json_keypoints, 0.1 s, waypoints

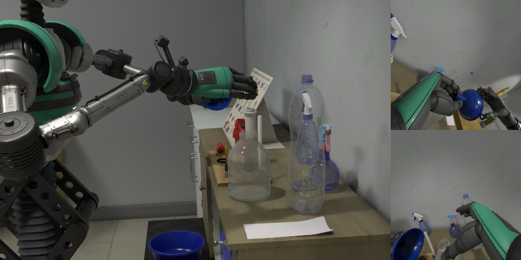R 508 -160 1162, 40 75 -52, 91 -27 30, 96, tips 15 -12 123, 21 106 124, 4 106 125, -13 107 122, -28 104 102. L 496 28 1131, -1 -100 1, -100 1 0, 3, tips 16 -35 125, 24 -58 126, 6 -48 122, -10 -43 56, -22 -42 51. Base. Camera 363 -1371 1331, 5 98 -21, 100 -6 -5
{"right": {"points": [459.8, -250.2, 1224.8, 454.8, -144.1, 1144.2, 560.7, -175.7, 1179.6], "thumb": [15.0, -12.1, 123.0], "index": [21.1, 105.7, 124.2], "middle": [4.0, 106.4, 125.3], "ring": [-12.5, 106.8, 121.6], "little": [-28.1, 104.5, 102.2]}, "left": {"points": [497.0, 148.1, 1129.6, 484.5, 28.2, 1130.8, 507.5, 28.0, 1130.8], "thumb": [15.7, -35.3, 124.6], "index": [24.4, -58.3, 126.0], "middle": [6.0, -48.3, 122.1], "ring": [-9.9, -43.2, 56.2], "little": [-22.0, -42.1, 50.8]}, "base": [0.0, 0.0, 0.000]}

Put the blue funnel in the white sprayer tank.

{"right": {"points": [455.1, -256.6, 1202.5, 440.5, -142.8, 1134.6, 549.4, -180.8, 1146.6], "thumb": [14.9, -12.0, 123.1], "index": [21.1, 105.6, 124.2], "middle": [3.9, 106.3, 125.3], "ring": [-12.6, 106.7, 121.6], "little": [-28.1, 104.3, 102.2]}, "left": {"points": [497.9, 148.3, 1129.3, 486.0, 28.4, 1130.5, 506.0, 28.1, 1130.5], "thumb": [20.5, -47.8, 120.9], "index": [21.5, -45.4, 121.1], "middle": [6.0, -48.2, 122.0], "ring": [-10.0, -43.5, 56.1], "little": [-21.7, -42.2, 50.8]}, "base": [0.1, 0.2, 0.000]}
